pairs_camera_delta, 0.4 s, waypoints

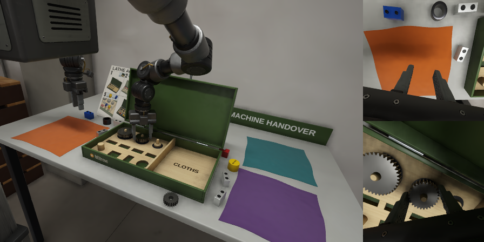R -176 68 874, -10 90 42, 95 -4 31, 60. L -474 -71 893, -10 90 42, 79 33 -51, 41. Base. Camera 491, 10 -90 -42

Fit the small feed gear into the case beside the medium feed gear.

R: position x=+1 y=-3 z=-2 rotation rx=+0.2 ry=+0.1 rz=+0.1 grip=+15 | L: position x=+1 y=-1 z=+0 rotation rx=+0.2 ry=+0.7 rz=-0.5
